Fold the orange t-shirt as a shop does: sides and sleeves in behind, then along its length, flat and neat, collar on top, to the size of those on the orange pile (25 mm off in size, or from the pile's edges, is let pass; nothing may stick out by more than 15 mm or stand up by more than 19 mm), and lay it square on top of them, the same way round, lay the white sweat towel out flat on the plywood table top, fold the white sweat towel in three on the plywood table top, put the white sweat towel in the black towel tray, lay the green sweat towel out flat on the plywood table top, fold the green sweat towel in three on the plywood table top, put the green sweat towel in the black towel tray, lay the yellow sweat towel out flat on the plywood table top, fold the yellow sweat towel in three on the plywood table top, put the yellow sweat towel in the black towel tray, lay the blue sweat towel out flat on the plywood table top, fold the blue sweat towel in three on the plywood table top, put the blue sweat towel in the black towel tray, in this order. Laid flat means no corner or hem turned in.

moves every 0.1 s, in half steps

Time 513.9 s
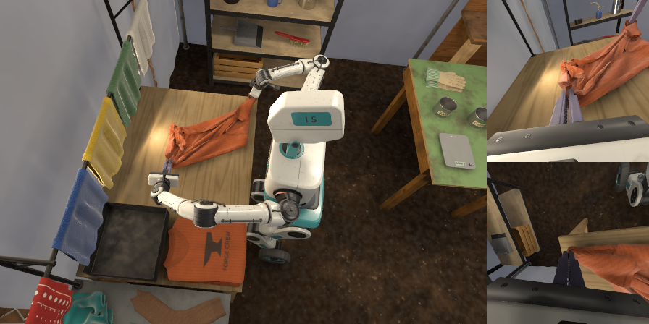C563 R532857531490594532460526412003e608799536 L428860428497549587600509498005e482784336

hold
hold
hold
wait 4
R486514493
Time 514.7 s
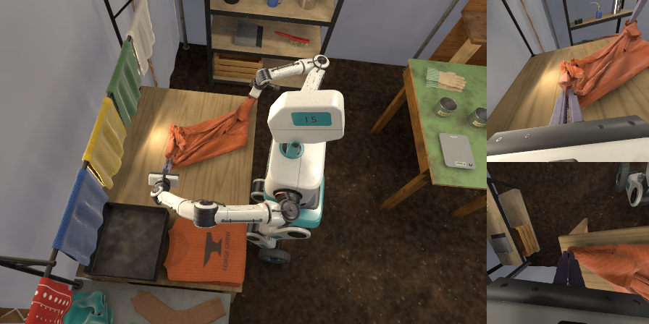C563 R532857530490594532460526412003e608799536 L428860428497549587600509498005e482784336

R470528484
R466532479
R471528482501500502510
R480518489501500502508
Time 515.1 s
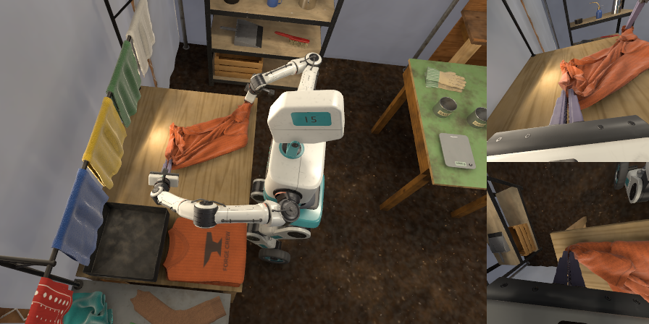C563 R526863527490594533460526412003e599799539 L428860428497550587600509498005e482783336

R491508495500500500528
R497502499
hold
hold
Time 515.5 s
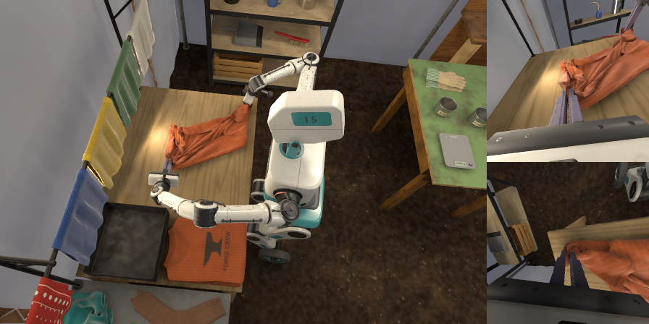C563 R524864526490594533460526412012e597799540 L428860428497550587600509498005e482783336

hold
hold
R500498500500500500510
R497492499
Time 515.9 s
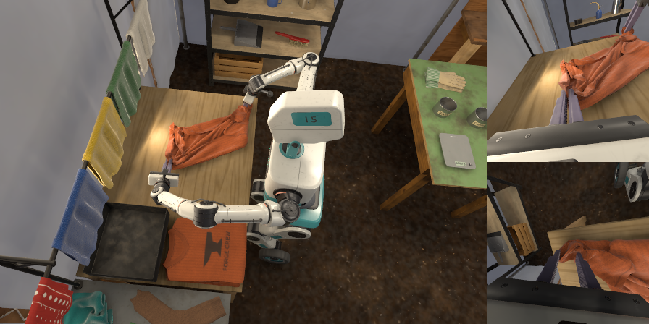C563 R524864526490594533460526412041e597799540 L428860428497549587600509498005e482783336

R495482498
R488456496
R479432496500500500504
R471420492
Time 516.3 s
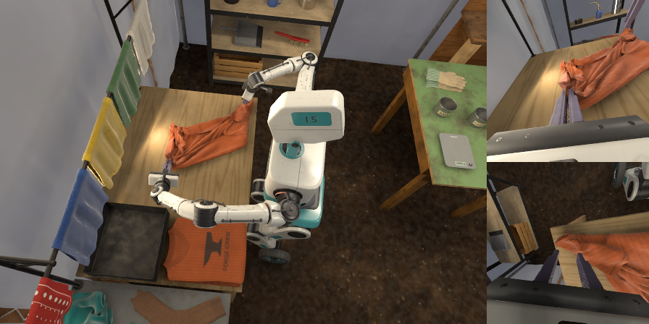C563 R522855526490594533460526412045e593799540 L428860428497550587600509498005e482783336

R466424490498500501500
R462446487494508500500
R457466485488518503500
R445478481484522502500
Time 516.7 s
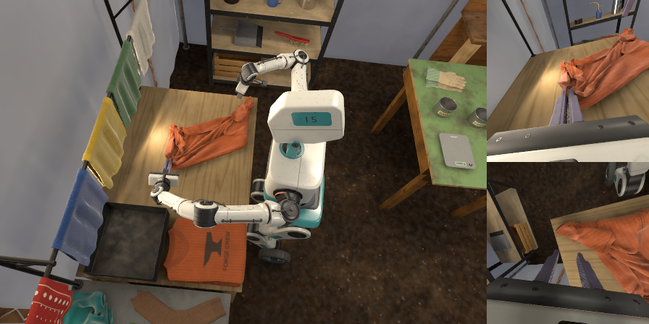C563 R514842523491595528454521414045e581798542 L428860428497550587600509498005e482783336

R438482475484524502500
R430484470482524503500
R424484468482526503500e427488491
R422488467482526503500e430488487
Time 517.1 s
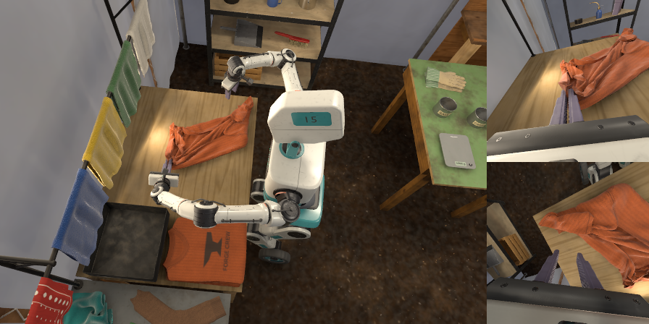C563 R499838517494598516438509422045e565796541 L428859428497550587600509498005e482783336

R419490466483524505500e433490484
R422492467483524505500
R423494469483524505500
R428498471484522504500
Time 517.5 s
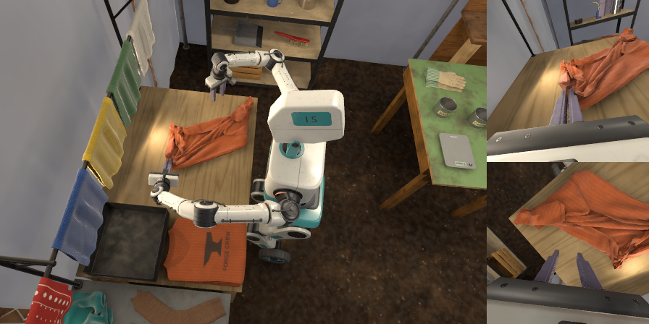C563 R482836509494600504425498434045e550795536 L428860428497550587600509498005e482783336

R431500474484520504500
R434506475486520503500
R436512476488518503500
R439518477488516503500
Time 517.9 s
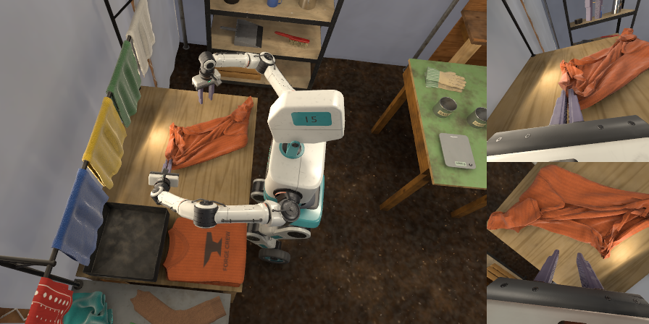C563 R467838504493600494416491447045e539795531 L428860428497550587600509498005e482783336

R442522480488516503500
R445524481489516504500
R447526480491514504500e473504481
R449528482491512504500
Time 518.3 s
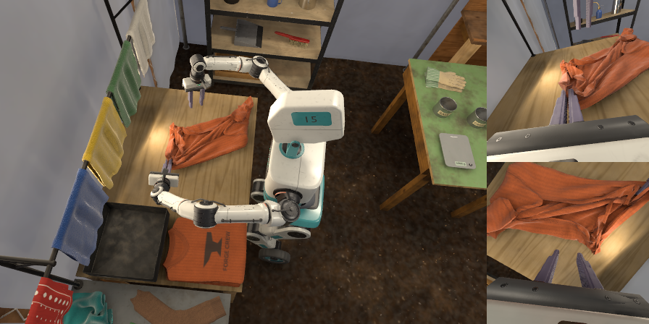C563 R455843499490599487410485458045e532797526 L428860428497550587600509498005e482783336

R453528485491512504500
R457530485490512502500
R460528486492512501500
R462526487493510503500
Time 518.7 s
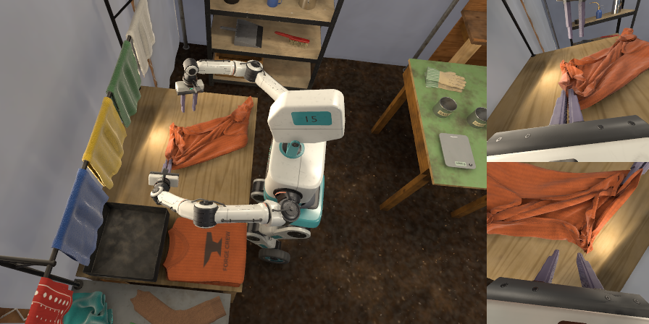C563 R445849496488597481407482468045e526799522 L428860428497550587600509498005e482783336

R468524489494510502500
R480514493496506501500
R492504497
hold
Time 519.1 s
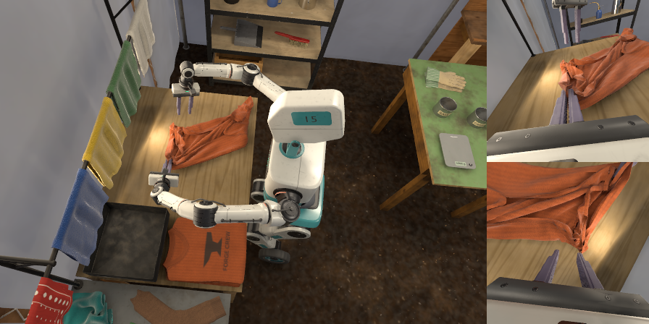C563 R441853494486597478406480472045e523801519 L428860428497550587600509498005e482783336

hold
R499500496503494503500
R497500493508490503497
R494502491510486504500
